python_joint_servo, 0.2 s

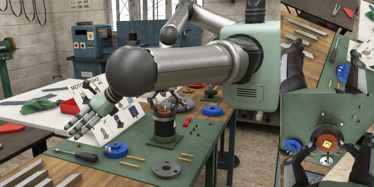R joints 116 11 -108 120 -66 16 -12, 391 0 150, 1 0 -100, -86 -51 -1, 57, tips 0 -38 136, 23 98 133, 0 37 137, -23 98 134. L joints 106 72 -105 136 -70 -47 -102, 554 338 204, 77 16 -62, 29 -95 12, 126, tips 0 76 145, 23 -74 147, 0 -74 147, -23 -74 147. Torso joints 717. Base. Camera -50 987 543, 47 -84 -28, -88 -48 -5
right.servo_j([2.032, 0.190, -1.882, 2.089, -1.158, 0.277, -0.215])
right.gripper.move(0.057)
right.move_thumb(0.000, -0.038, 0.136)
right.move_index(0.023, 0.098, 0.133)
right.move_middle(0.000, 0.037, 0.137)
right.move_ring(-0.023, 0.098, 0.134)
left.servo_j([1.842, 1.248, -1.839, 2.379, -1.215, -0.825, -1.785])
left.gripper.move(0.126)
left.move_thumb(0.000, 0.076, 0.145)
left.move_index(0.023, -0.074, 0.147)
left.move_middle(0.000, -0.074, 0.147)
left.move_ring(-0.023, -0.074, 0.147)
torso.move(0.717)
base.move(0.000, 0.000, 0.000)

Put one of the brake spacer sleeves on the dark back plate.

right.servo_j([2.072, 0.205, -1.846, 2.090, -1.179, 0.332, -0.218])
right.gripper.move(0.058)
right.move_thumb(0.000, -0.039, 0.136)
right.move_index(0.023, 0.102, 0.130)
right.move_middle(0.000, 0.037, 0.138)
right.move_ring(-0.023, 0.101, 0.130)
left.servo_j([1.841, 1.248, -1.840, 2.379, -1.215, -0.826, -1.785])
